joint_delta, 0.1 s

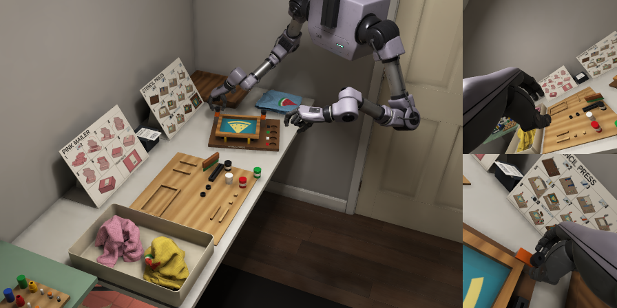R joints -27 32 88 -8 -41 70, 289 -538 98, -2 -1 -100, 71 -70 -1, 36, tips 15 21 124, 23 72 125, 5 72 125, -11 40 66, -27 37 59. L joints -9 30 136 64 -57 -25, 433 181 411, 34 -41 -84, -54 65 -54, 40, tips 15 -19 124, 23 -74 126, 5 -74 125, -11 -40 66, -27 -38 59. Torso joints 763. Base. Camera 1602 1328 1450, -49 -65 -59, -80 60 1

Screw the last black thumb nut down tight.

R463557499664658241500t500499500i499500500r500500500l500500500 L500500500499500500499t500499500i500501500m500500500r500500500l500500500 B500500500
